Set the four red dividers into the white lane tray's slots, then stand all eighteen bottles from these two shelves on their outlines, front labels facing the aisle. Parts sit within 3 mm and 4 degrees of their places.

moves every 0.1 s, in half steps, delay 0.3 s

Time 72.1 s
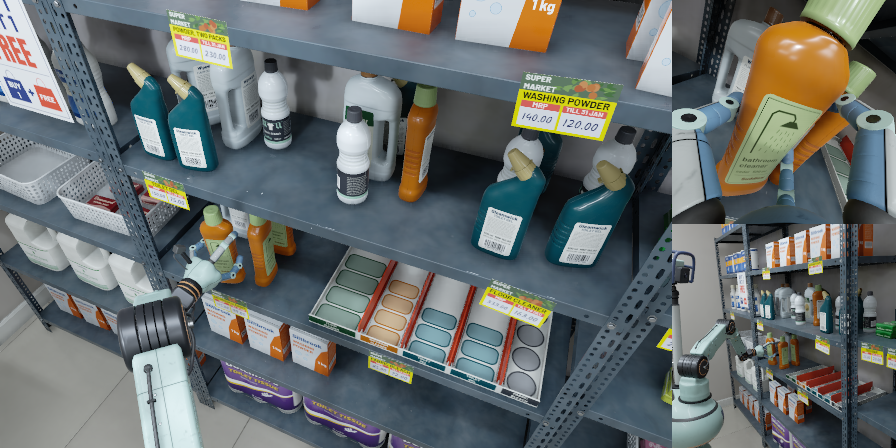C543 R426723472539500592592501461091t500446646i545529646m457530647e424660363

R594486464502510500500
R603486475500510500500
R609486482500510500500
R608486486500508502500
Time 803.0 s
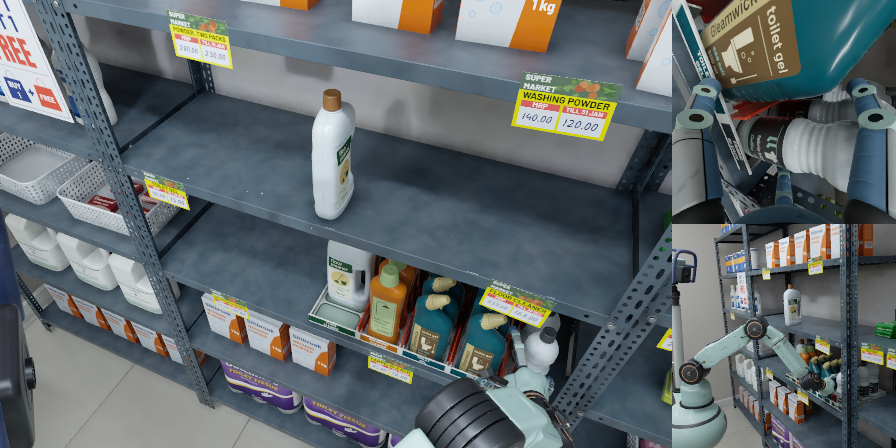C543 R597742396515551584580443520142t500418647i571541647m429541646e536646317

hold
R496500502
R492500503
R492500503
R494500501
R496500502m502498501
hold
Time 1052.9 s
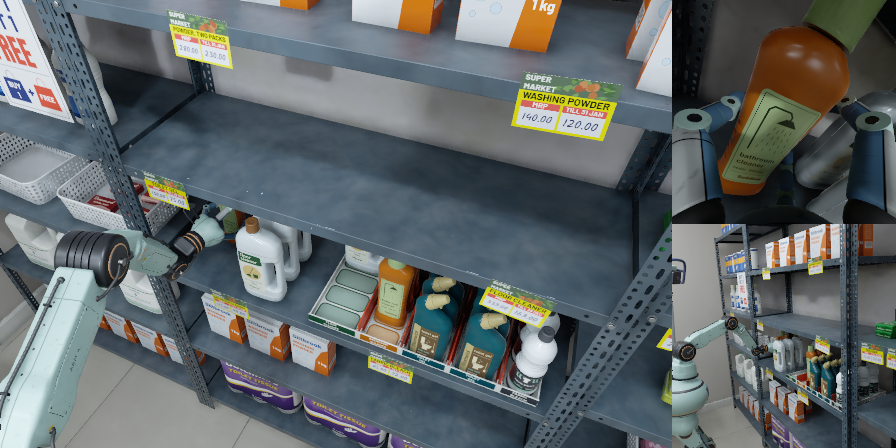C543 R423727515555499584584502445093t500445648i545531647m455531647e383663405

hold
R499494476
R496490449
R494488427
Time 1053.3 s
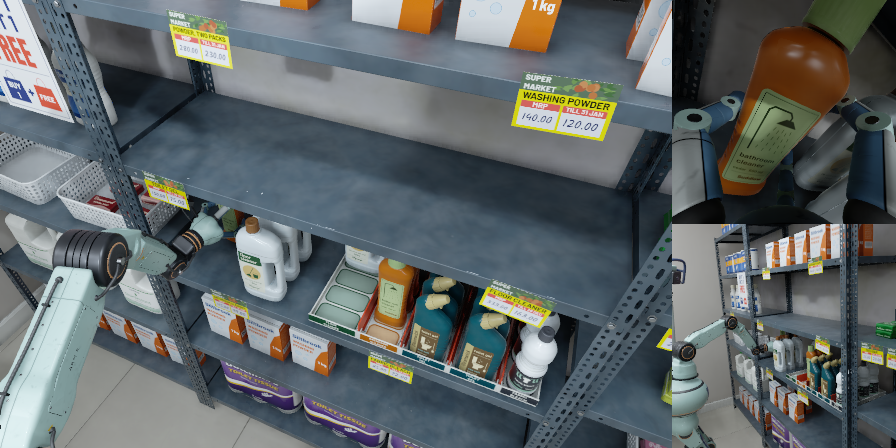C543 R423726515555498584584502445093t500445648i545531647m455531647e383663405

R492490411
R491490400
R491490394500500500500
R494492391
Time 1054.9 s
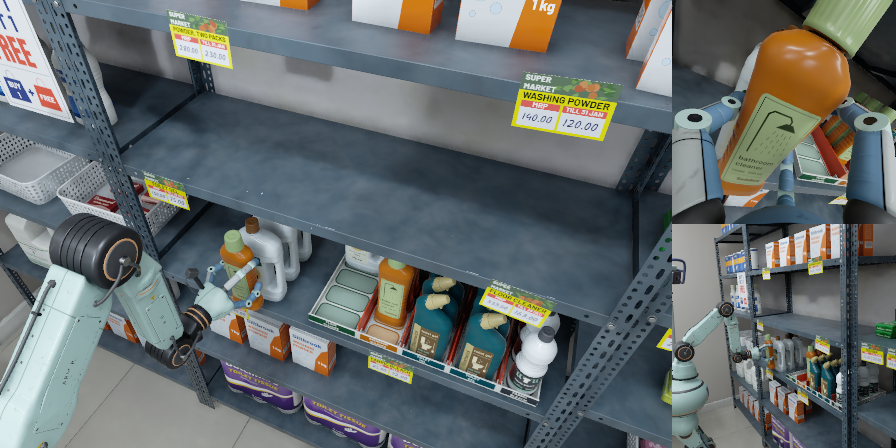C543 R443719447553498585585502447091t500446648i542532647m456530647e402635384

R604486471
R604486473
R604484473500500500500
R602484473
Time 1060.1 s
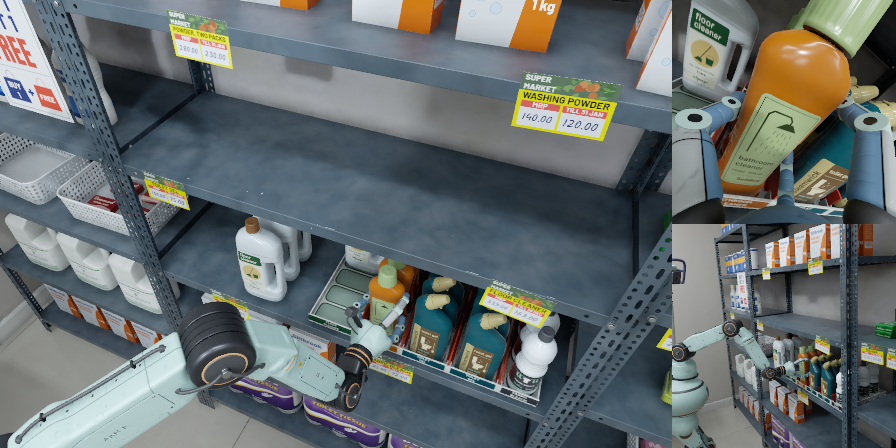C543 R528728429550500587587500450091t500446648i542532647m456530647e450659356

Rt500477497m491505501
Rt500471493i514507499m489506500
R498502500t500478495i514507498m491505500
Rt500498500i510504499m493504500
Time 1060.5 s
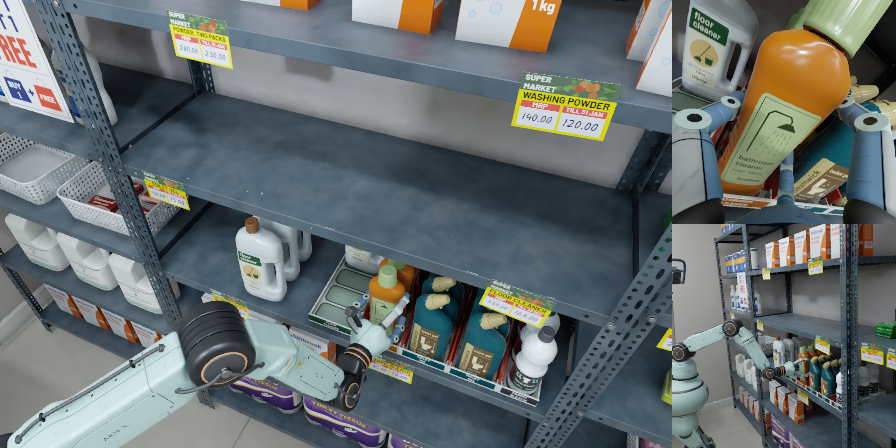C543 R528728429550500587587500450097t500442648i544534648m454532647e450658357

Rt500511504i507500501m493502501
Rt500514503i506498501m493501500
Rt500510502i506499501m492501500
Rt500506501i507501500m492501499
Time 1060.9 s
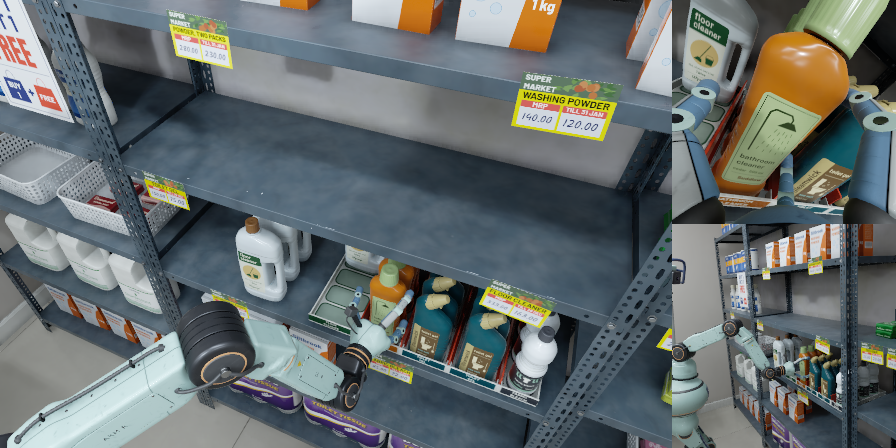C543 R528728429550500587587500450132t500420644i560541646m442539647e450658357

Rt500503500
hold
Ri501499500
hold
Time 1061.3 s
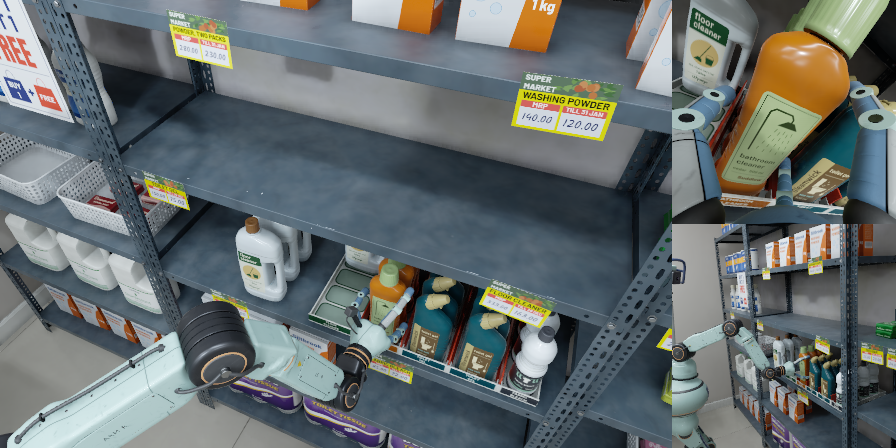C543 R528728429550500587587500450134t500433647i568541647m432540647e450658357

R498500498
R492496481t500501500
R482492462
R475494455498500498500
R473498457497500494500
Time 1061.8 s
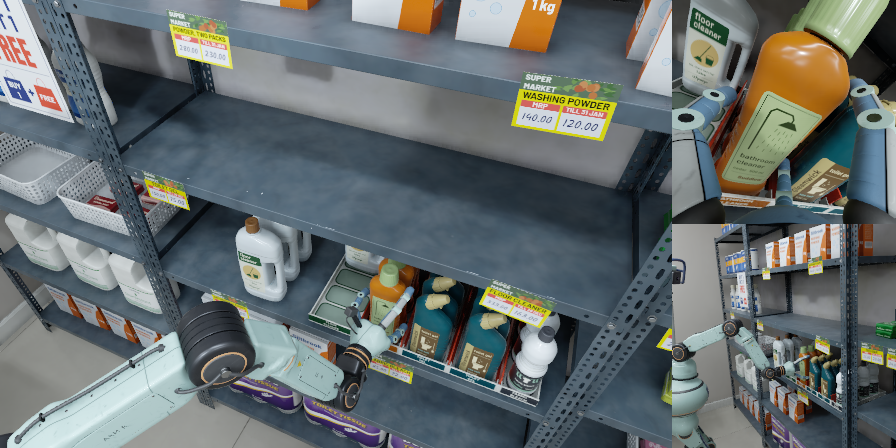C543 R528729428550500587587500450135t500434646i570540647m431540647e450658356

R473500469493500487500
R474502481488500481500
R473502491485500474500
R468500497483500470500
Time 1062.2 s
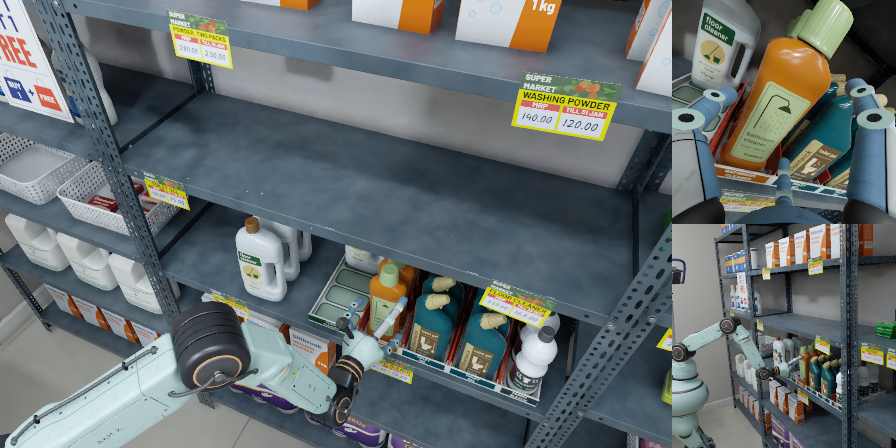C543 R523727420550500587587497450134t500435646i570540647m431540647e449653353

R464500500483500468500
R461500504483498468500
R459500508481498468500
R459500510481500468500
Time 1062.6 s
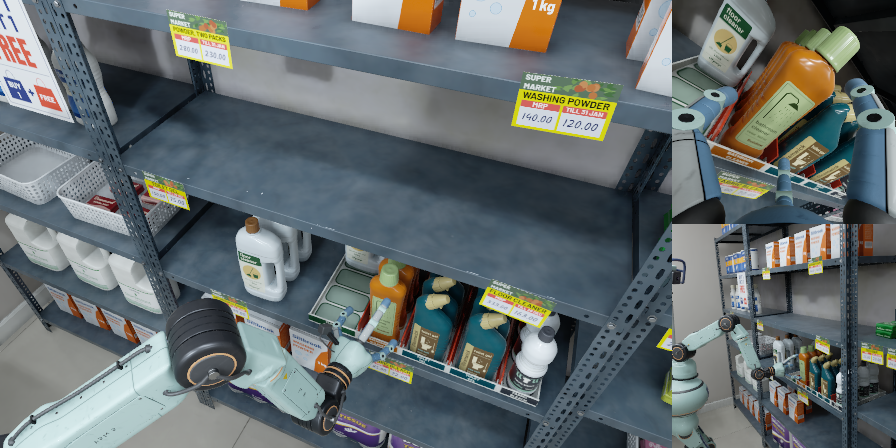C543 R516728417550500586584476451134t500435646i570540647m431540647e448650352

R458502512481500468500
R458502514481500468500
R458500514483500468500
R456500513483500468500
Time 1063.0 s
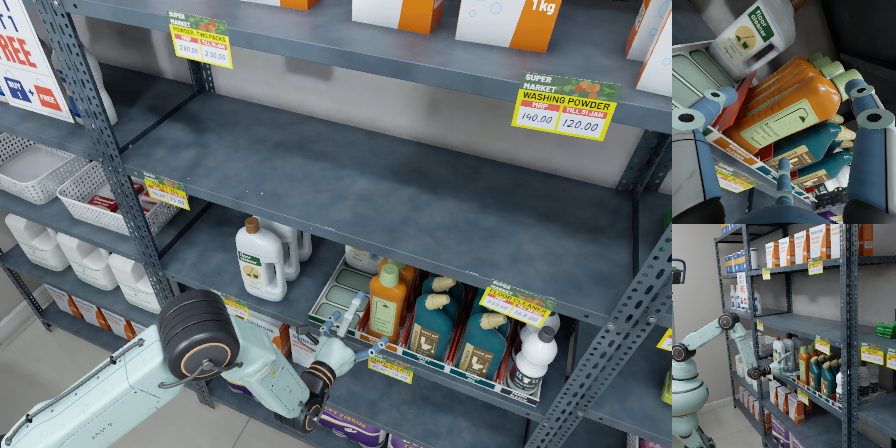C543 R507728418550499587575449457134t500435646i570540647m431540647e445648354

R456502513481500470500
R456502513481500470500
R456500513483500468500
R456500515481500468500
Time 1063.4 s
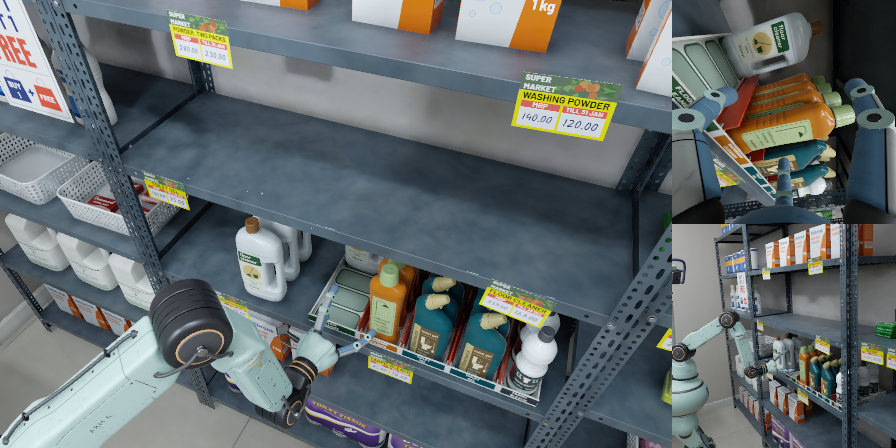C543 R498728421550499587559427465134t500435646i570540647m431540647e442646358

R456502515481500468500
R456500515483500468500
R458502514483500468500
R456502513481498468500
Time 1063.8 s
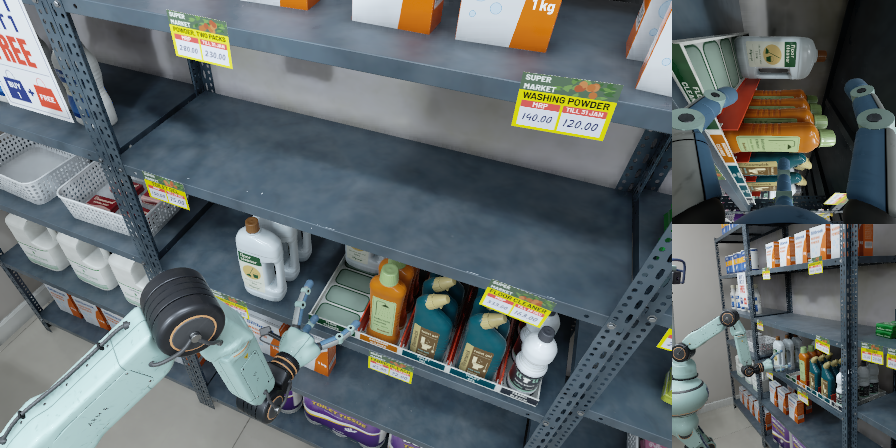C543 R488728424550499587539411477134t500435646i570540647m431540647e438645363

R456502513481500470500
R456500513481500470500
R456500515483500468500
R456502515483500468500
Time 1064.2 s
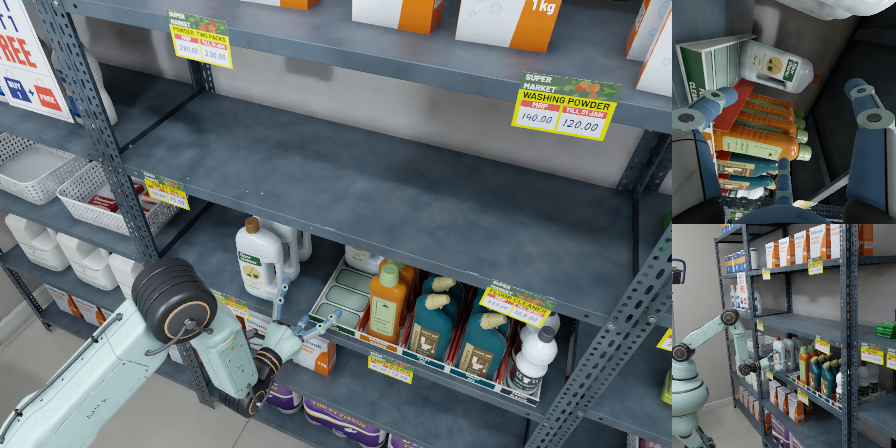C543 R478729427549499587516402490134t500435646i570540647m431540647e434644367

R456502515481500468500
R456500513481500468500
R456502513483500470500
R456502515483500470500
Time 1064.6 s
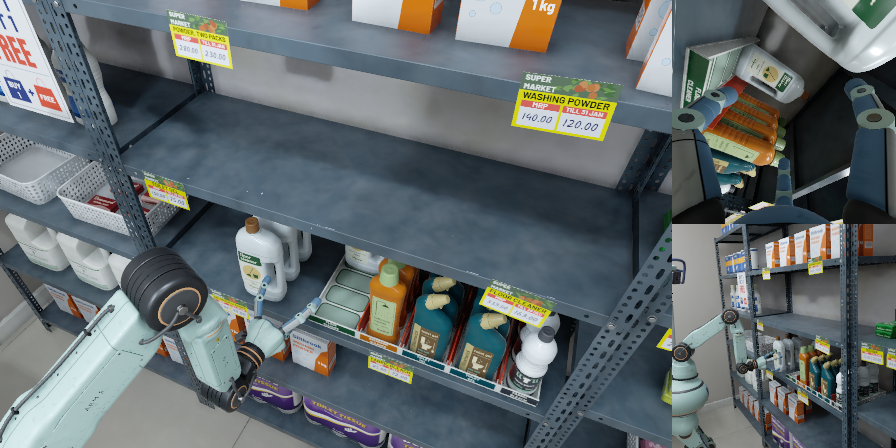C543 R469729431549499587492400503134t500435646i570540647m431540647e429644372

R458502516481500468500
R456500513481500468500
R456500513481500468500
R456502513483500468500
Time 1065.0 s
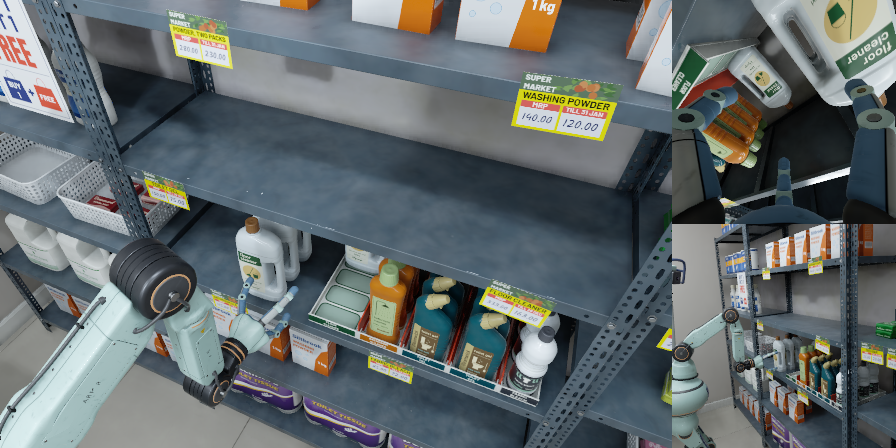C543 R459729434549499587468407517134t500435646i570540647m431540647e423644378

R456502513483500468500
R458500516481500468500
R458500514481500470500
R458502512483500470500
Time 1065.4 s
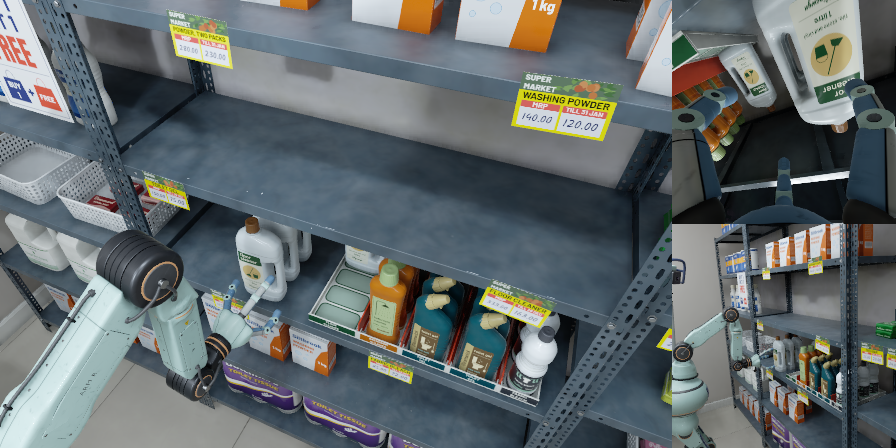C543 R449729437549499587447421529134t500435646i570540647m431540647e417644383

R460500514483500468500
R460500514481500468500
R462498512481498468500
R466498512483498468500
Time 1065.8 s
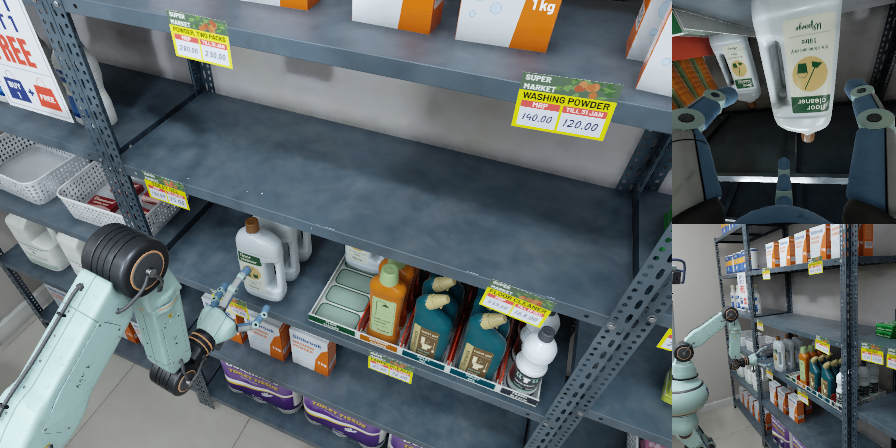C543 R440730440549499587430440539134t500435646i570540647m431540647e409644387

R472498513483500468500
R474498513483500468500
R480498516483500470500
R488498517485500472500
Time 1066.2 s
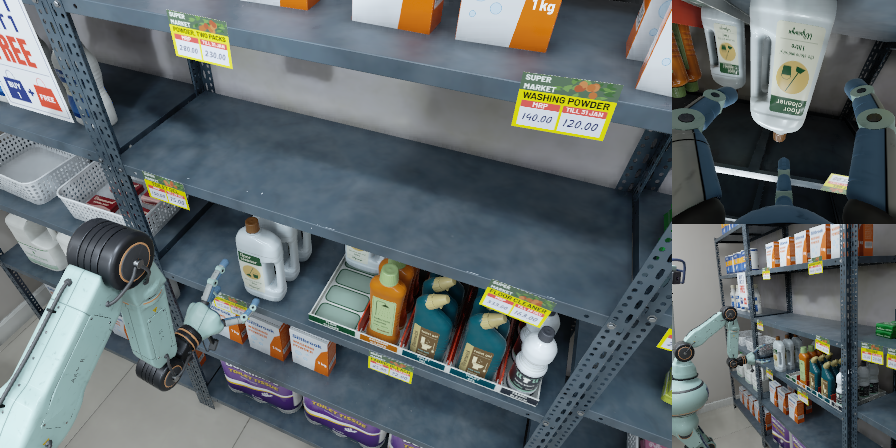C543 R432729443548499588417466545134t500435646i570540647m431540647e403644390

R494498515488500479500
R499500512491500487500
R499500506495500493500
hold
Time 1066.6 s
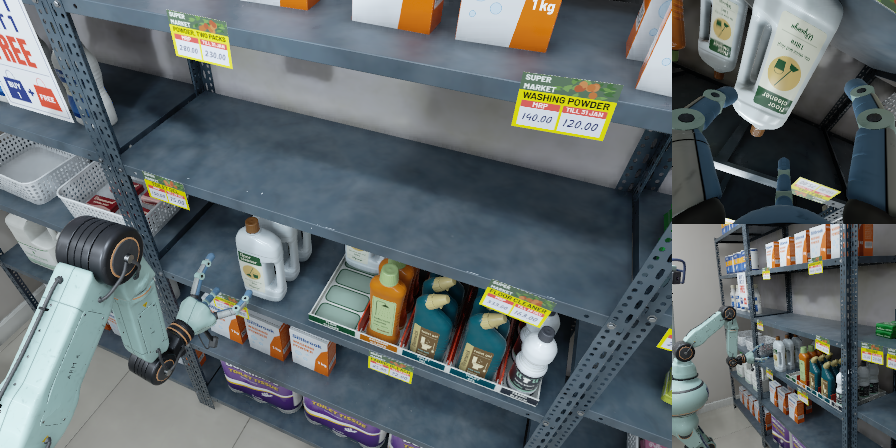C543 R427729446548499588412492548134t500435646i570540647m431540647e398643392

hold
hold
hold
R502500500
R502502500
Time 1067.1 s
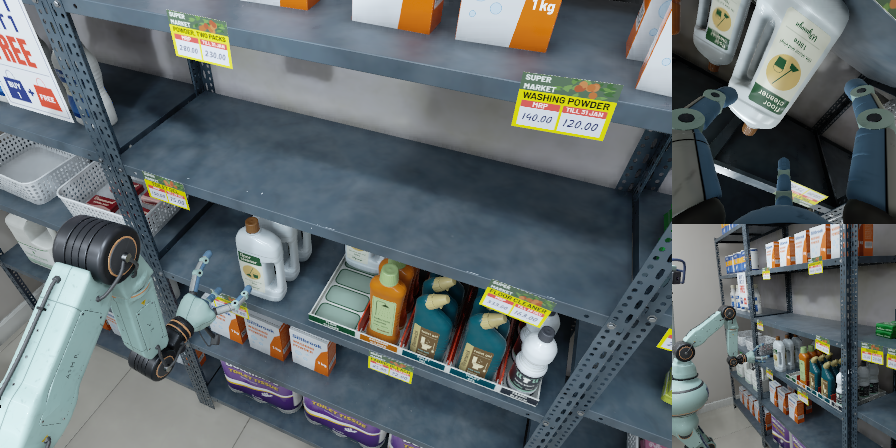C543 R427729448548499588412500548134t500435646i570540647m431540647e397643392

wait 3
Rt500494500i498499499m503498499
hold
Ri497499499m504498499
Ri495497500m505497500
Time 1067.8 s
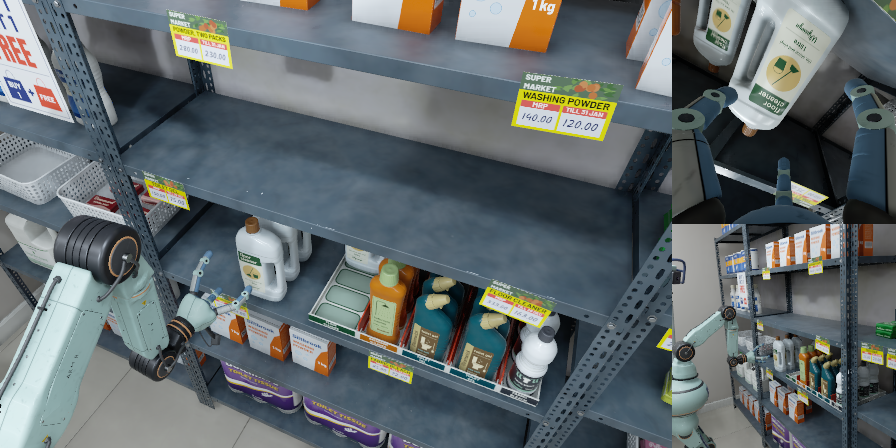C543 R427729448548499588412499548134t500435646i570540647m431540647e397643392

Ri494497500
hold
hold
hold
hold
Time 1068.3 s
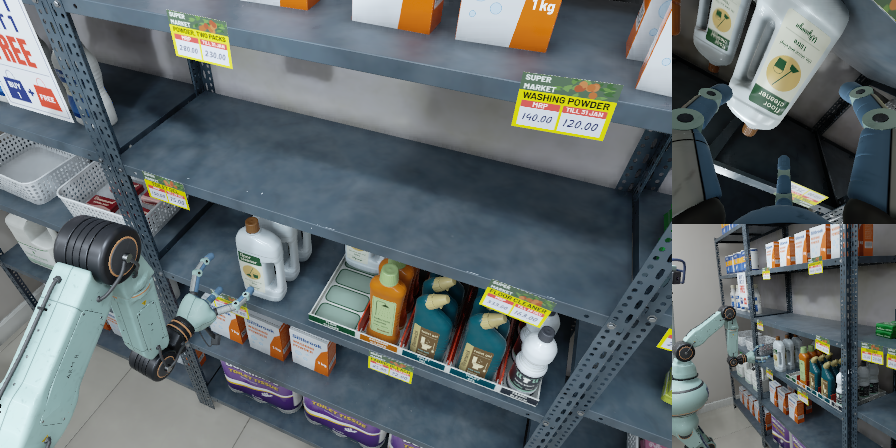C543 R427729448548499588412499548128t500429646i563537647m437536646e397643392

hold
R510498517
R520498538
R525498549
R526498553
R525498549
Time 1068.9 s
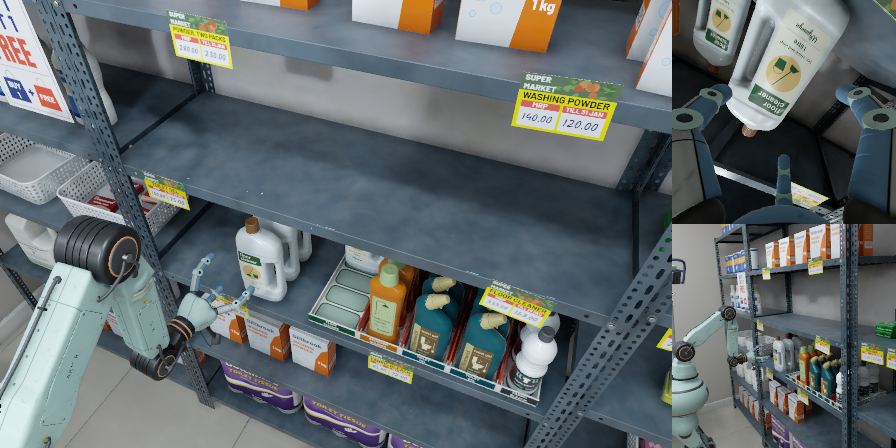C543 R428729449548499588412499548126t500429646i561535647m438536647e398643392

R521500543
R520500536
R519500532
R515500528
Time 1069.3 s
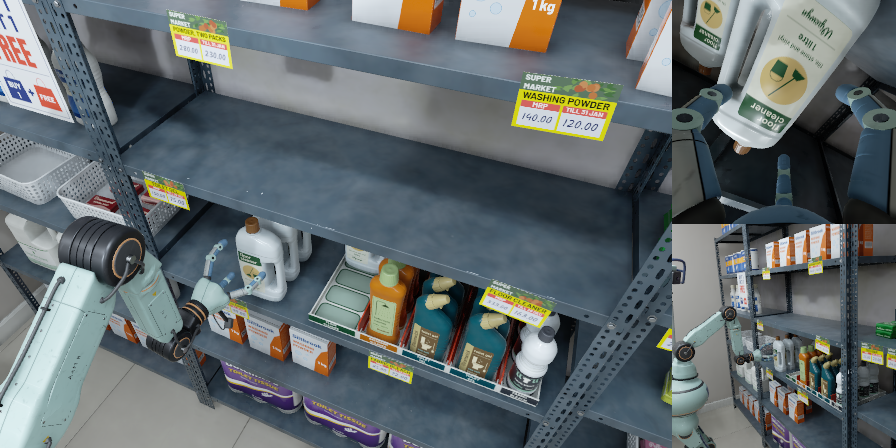C543 R434728460548499588412500548126t500429646i561535647m438536647e399644392

R514500524
R508500515
Rt500499500
Rt500498500
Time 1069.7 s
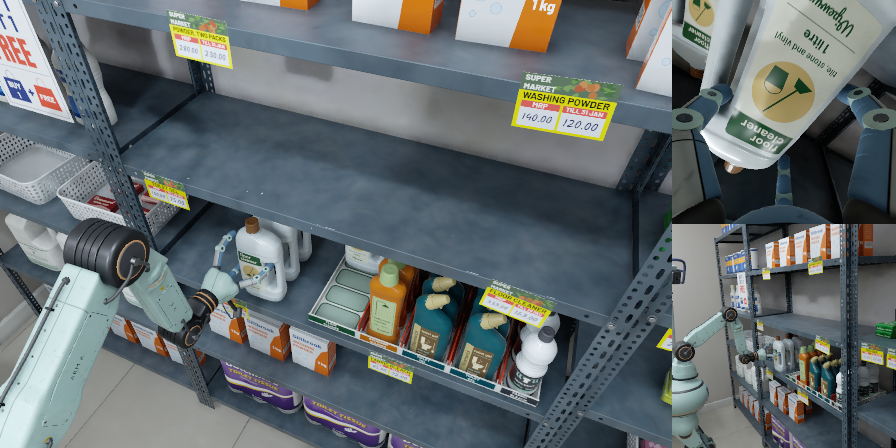C543 R438728467548499588412500548126t500429646i561535647m438536647e400645392

Rt500497500
Rt500498500i491495500m508495500
Rt500510500i488493501m512493501
Rt500515501i488493500m512493500
Ri491494500m509495500
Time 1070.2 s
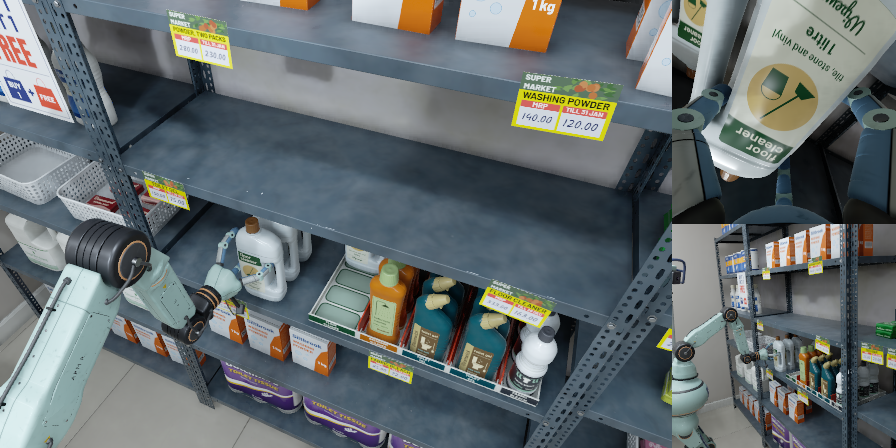C543 R439728470548499588412500548125t500430647i561535647m439535647e401646393

Ri488491499m508495499
Ri487488499m511492499
Ri485485499m512490499
Ri485483499m513488499
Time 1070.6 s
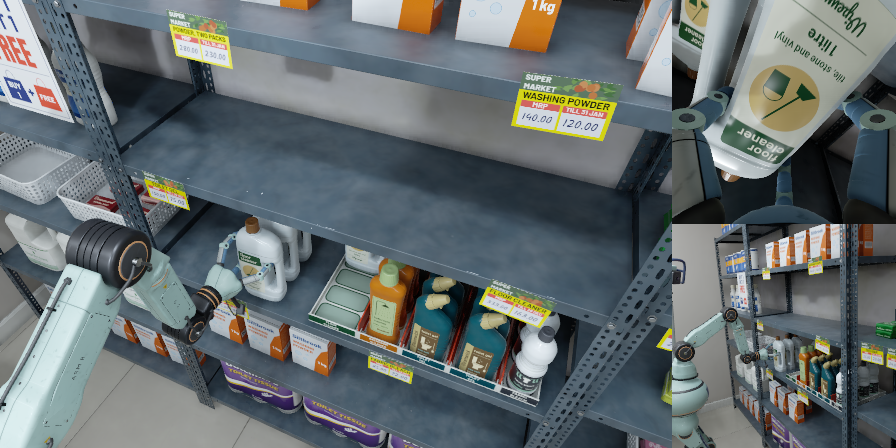C543 R439728470548499588412500548107t500435647i551532647m449530647e401646392

Ri486481498m511487499
Ri488480498m509487499
hold
hold
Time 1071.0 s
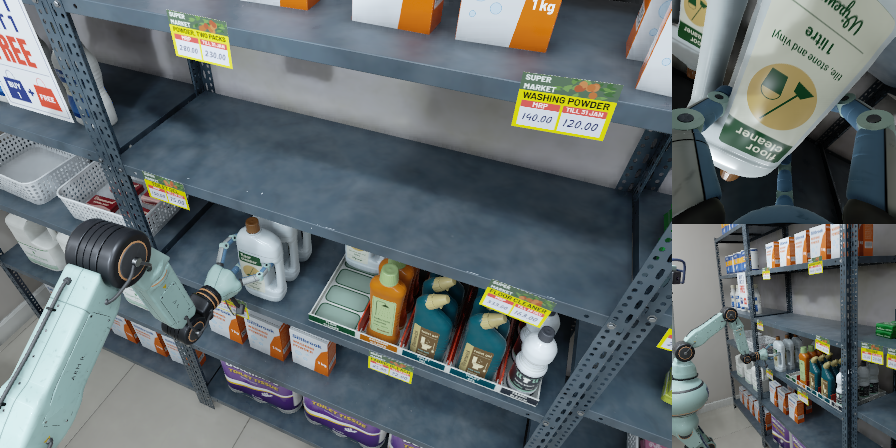C543 R439728470548499588412500548099t500433647i545528647m455527646e401646392

hold
Rt500523500i503503500m495504500
Rt500524500i505505499m492506500
Ri506505499m490507500
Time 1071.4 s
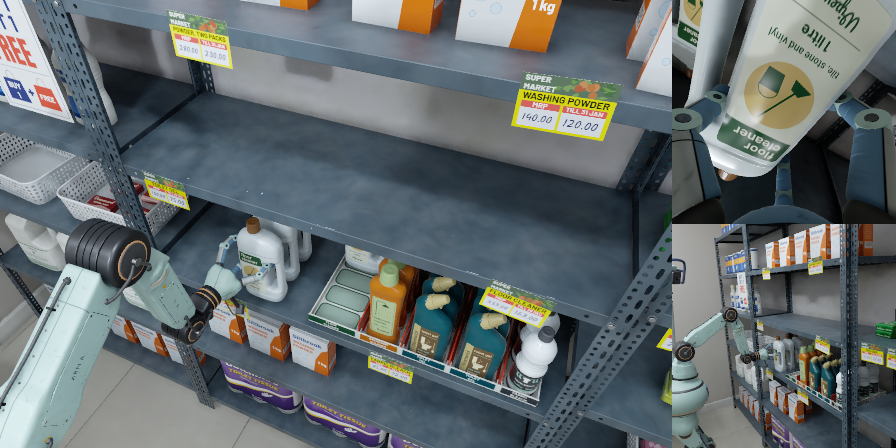C543 R439728470548499588412499548099t500430646i545525647m456525646e401646392

Rt500518500i505498499m490501500
Rt500516499i504491499m493493500
Rt500517499i502483500m499484500
hold
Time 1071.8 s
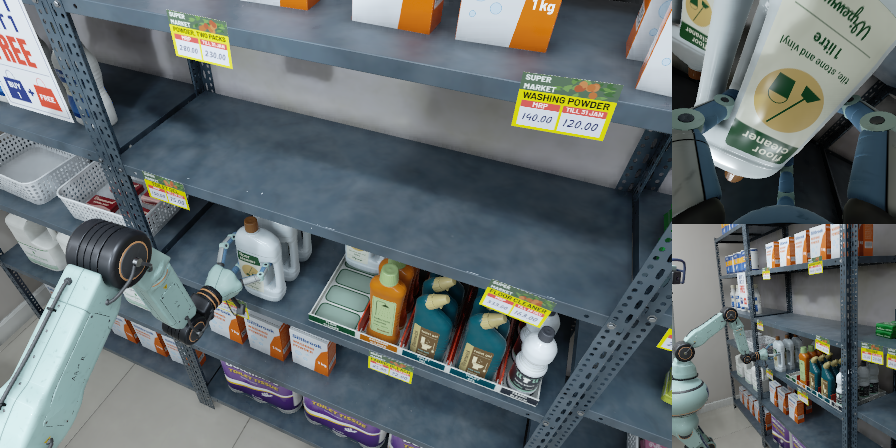C543 R440728470548499588412500548104t500441646i548534646m450535646e401646392

hold
Ri497491501m500489500
Rt500521499i496488501m500491500
Ri495484501
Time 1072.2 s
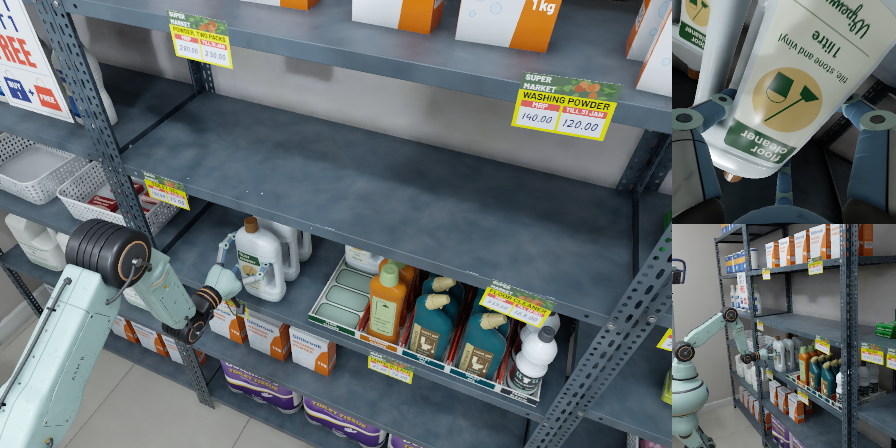C543 R439728470548499588412500548104t500438646i548531646m447531647e401646392

Ri495480500
Ri494478499
R498498500i493478498
R498496500
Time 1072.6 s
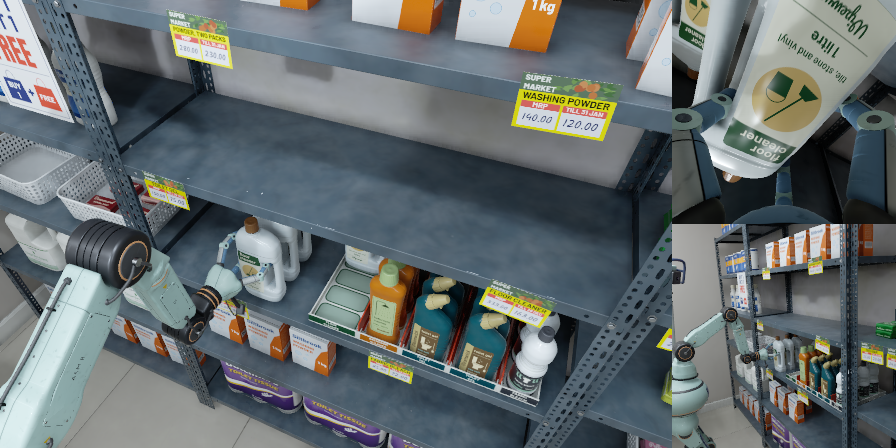C543 R439728470548500588412500548104t500438646i547531647m447530647e401646392

R500492500
R500486500
R500480500
R500478500502500498500
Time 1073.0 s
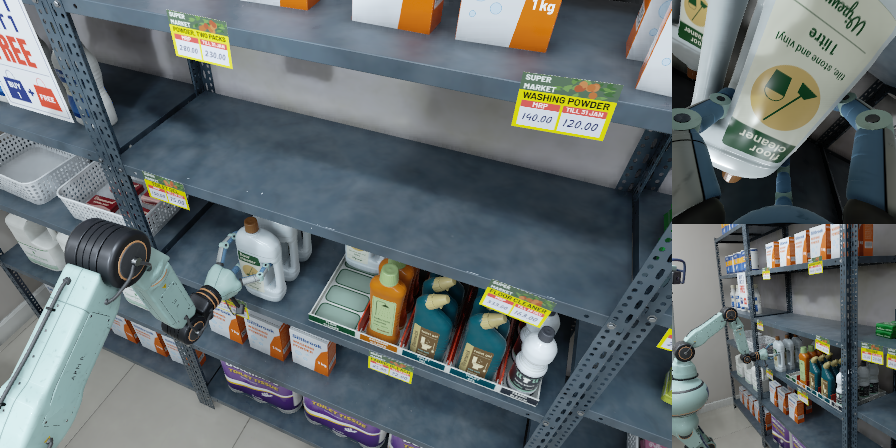C543 R439728470548500588412499548104t500437646i548529647m447530647e401645392

R500484498
R500486498
hold
R500494500
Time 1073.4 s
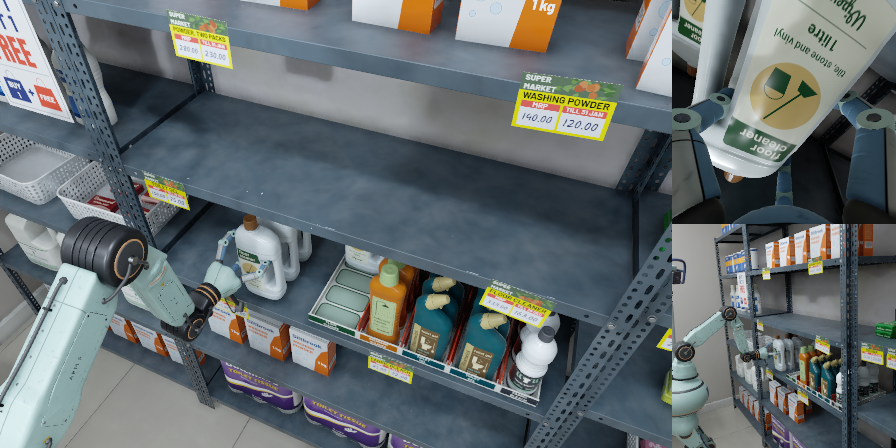C543 R439725470548499588412499548104t500437646i549528647m449530647e400643391

R502498498498500498500
R519492488
R541486476
R566480469
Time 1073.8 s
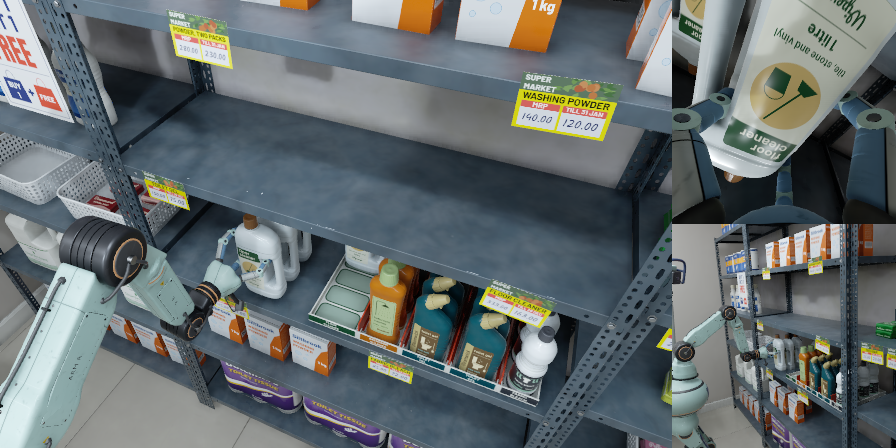C543 R439725470548499588412499548104t500437646i550528647m449530647e400643391

R580478467
R583476473
R581480481
R580482489498500500500
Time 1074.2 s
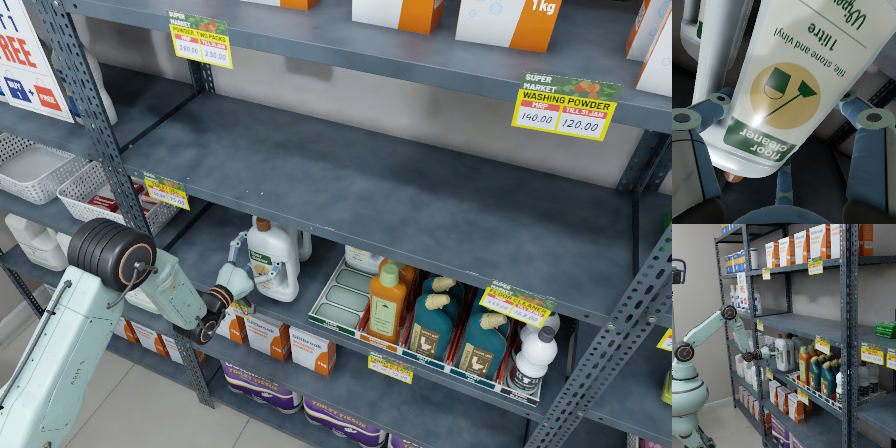C543 R450722465548500588412499548104t500437646i550528647m449530647e406641387

R581484495
R587482499
R590484502
R592484504500500500500
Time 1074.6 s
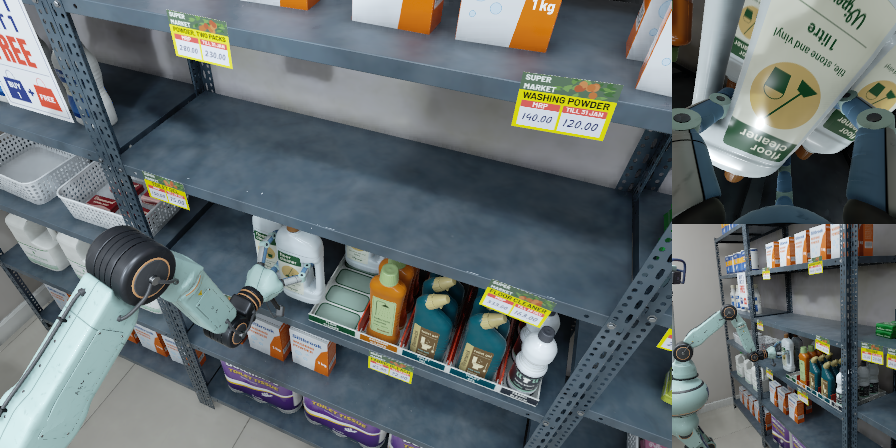C543 R468719461547500588412499547104t500437646i550528647m449530647e416639380

R588486508
R565496515
R543506527
R529518543
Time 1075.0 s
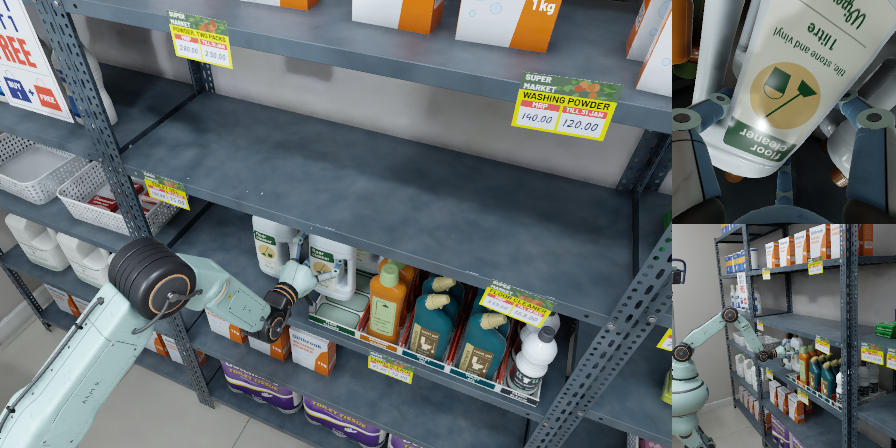C543 R489716462547501588412498547104t500436646i550527647m449530647e424642376

R524526555
R517526548
R510518535
R504506519
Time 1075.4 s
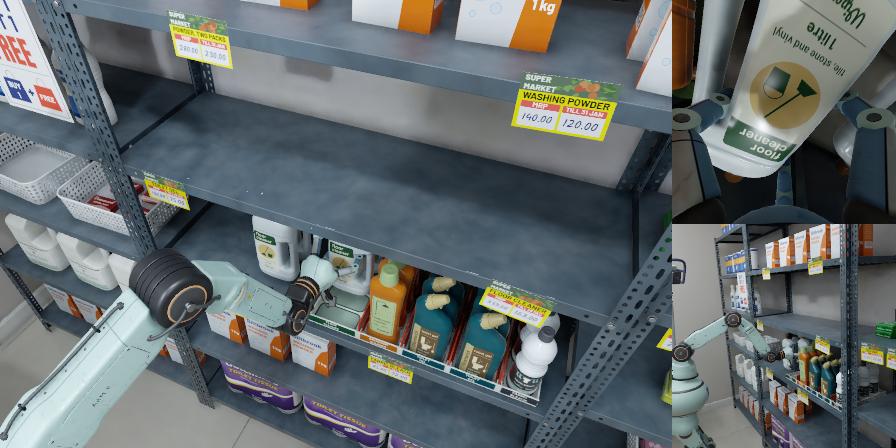C543 R499719470547501588412498547104t500436645i550527647m450530647e429650377

hold
hold
hold
hold
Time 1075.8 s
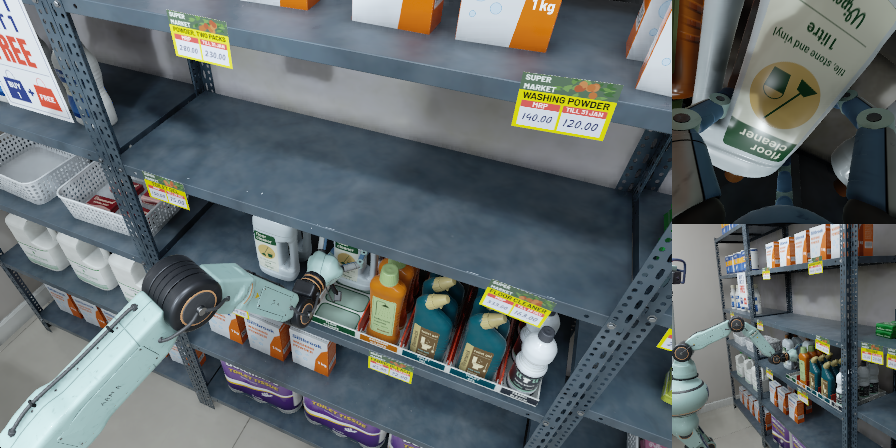C543 R502724476547501588412498547104t500436645i550527647m450530647e431658381

hold
hold
hold
hold
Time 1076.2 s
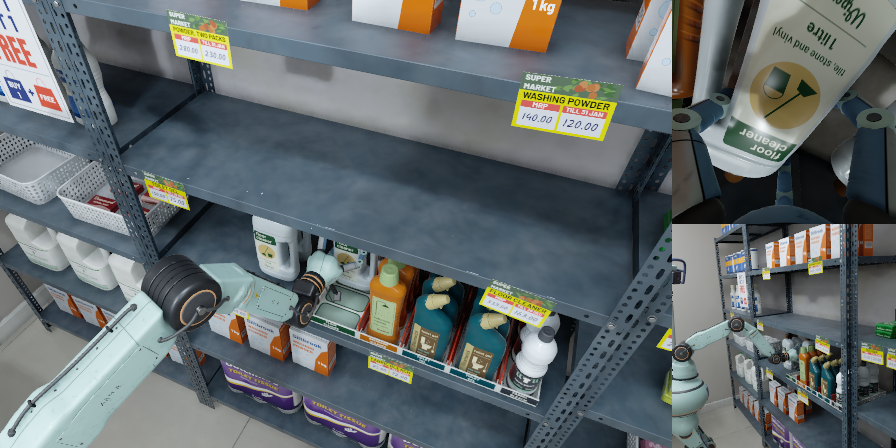C543 R501724476547501588412498548104t500436645i550527647m450530647e431658381

R498492498
hold
hold
hold
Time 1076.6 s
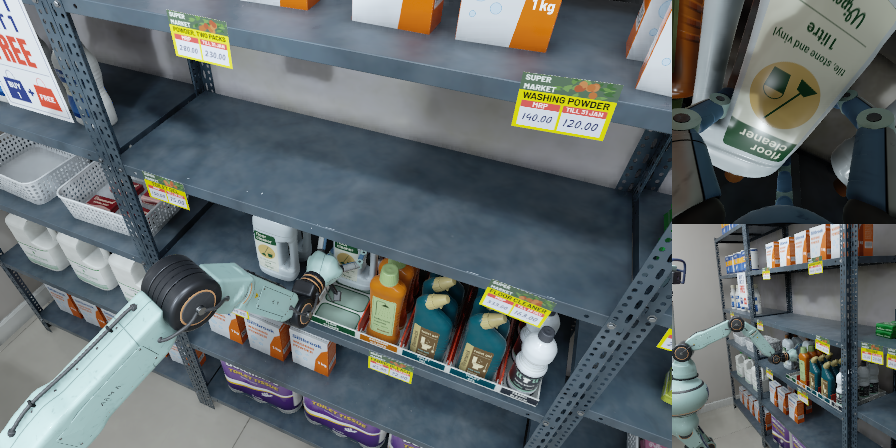C543 R501724476547501588412498547104t500436645i550527647m450530647e431658381

R502500504
R505502509
R505506509
R503504506500500500500
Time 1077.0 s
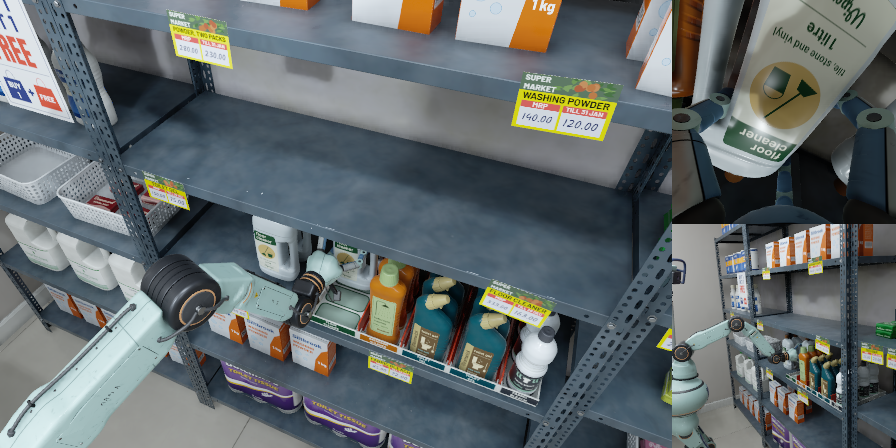C543 R501723476547501588412498548104t500436645i550527647m450530647e431658381

hold
R498496500
hold
hold
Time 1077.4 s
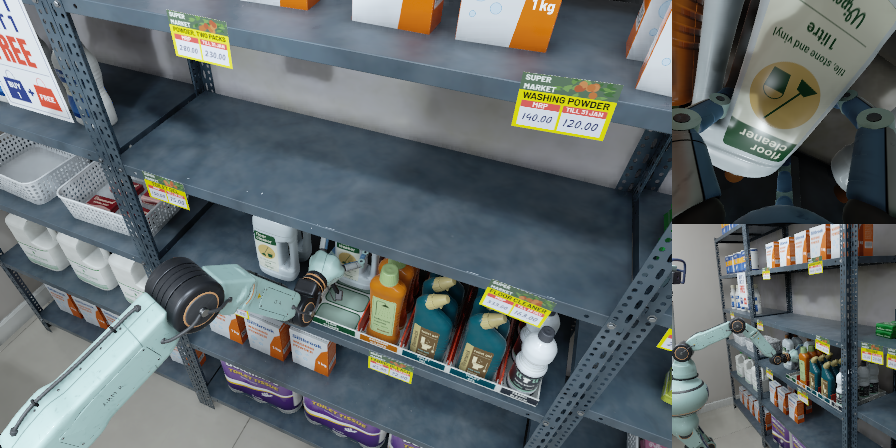C543 R503725478547501588412497547104t500436645i550527647m450530647e431660382

hold
hold
hold
R500498500
